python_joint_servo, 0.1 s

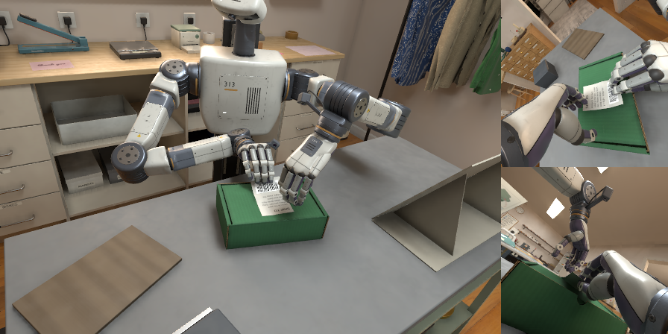R joints 60 21 -85 127 -39 -91 78, 520 31 96, 90 14 -42, 41 6 91, 0, tips 15 42 123, 21 54 125, 4 52 125, -12 50 121, -27 51 109. L joints 92 33 -70 86 93 -83 -4, 585 92 119, -8 13 -99, -53 84 15, 55, tips 15 -12 125, 21 -81 126, 4 -82 125, -13 -82 121, -27 -84 109. Torso joints 552. Base. Camera 1174 -130 562, -83 15 -54, 11 99 10
right.servo_j([1.043, 0.368, -1.490, 2.214, -0.689, -1.582, 1.369])
right.gripper.move(0.000)
right.move_thumb(0.015, 0.042, 0.123)
right.move_index(0.021, 0.054, 0.125)
right.move_middle(0.004, 0.052, 0.125)
right.move_ring(-0.012, 0.050, 0.121)
right.move_little(-0.027, 0.051, 0.109)
left.servo_j([1.612, 0.572, -1.221, 1.505, 1.615, -1.447, -0.064])
left.gripper.move(0.055)
left.move_thumb(0.015, -0.012, 0.125)
left.move_index(0.021, -0.081, 0.126)
left.move_middle(0.004, -0.082, 0.125)
left.move_ring(-0.013, -0.082, 0.121)
left.move_little(-0.027, -0.084, 0.109)
torso.move(0.552)
base.move(0.000, 0.000, 0.000)

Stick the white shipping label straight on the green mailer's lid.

right.move_thumb(0.016, 0.049, 0.120)
right.move_index(0.021, 0.049, 0.123)
right.move_middle(0.004, 0.049, 0.123)
right.move_little(-0.028, 0.051, 0.109)
left.servo_j([1.588, 0.522, -1.237, 1.480, 1.578, -1.412, -0.051])
left.move_thumb(0.015, -0.011, 0.125)
left.move_index(0.021, -0.082, 0.126)
